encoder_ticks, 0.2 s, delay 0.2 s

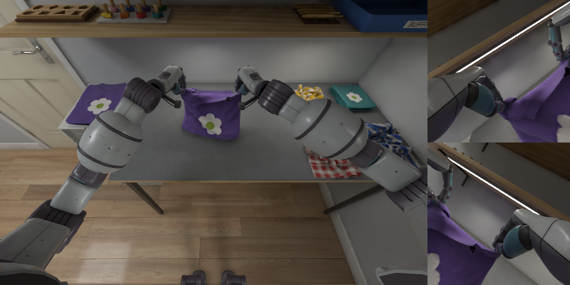R joints 57 45 -51 115 8 -52 55, 769 -112 1030, 53 14 -84, 81 21 55, 0, tips 19 54 153, 31 61 154, 5 63 155. L joints 41 31 -26 114 15 -54 27, 774 138 1030, 52 -14 -84, -82 21 -54, 0, tips 25 -49 154, 27 -70 154, 10 -64 156. Torso joints 523. Base. Head 0 54. Camera 156 0 1487, 58 0 -81, 0 -100 0
2696,2555,1465,3359,2138,1460,2669,0,19,54,153,31,61,154,5,63,155,2517,2404,1754,3349,2219,1433,2354,0,25,-49,154,27,-70,154,10,-64,156,523,0,0,2048,2048,2666

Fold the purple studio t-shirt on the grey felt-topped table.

2690,2545,1466,3337,2118,1483,2673,0,27,90,134,28,36,142,7,50,147,2516,2398,1752,3326,2212,1465,2353,0,26,-89,134,29,-45,144,7,-48,147,523,0,0,2048,2048,2665
